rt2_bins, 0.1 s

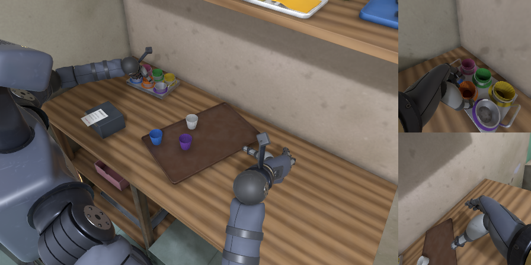R 576 -253 267, 45 76 -47, 81 -57 -14, 96, tips 15 -12 123, 21 106 124, 4 106 125, -13 107 122, -28 104 102. L 625 506 67, 53 -3 -85, -5 -100 0, 40, tips 15 -9 125, 15 -84 126, 6 -43 74, -10 -40 65, -21 -39 59. Base. Camera 92 -531 863, 45 53 -71, 78 -62 3

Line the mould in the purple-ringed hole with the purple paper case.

0 128 128 128 128 128 128 0 128 128 128 128 128 128 128 128 128 128 128 128 128 128 128 125 113 132 128 128 117 149 128 128 128 128 128 128 128 128 128 128 128 128 128 128 128 128 128 128
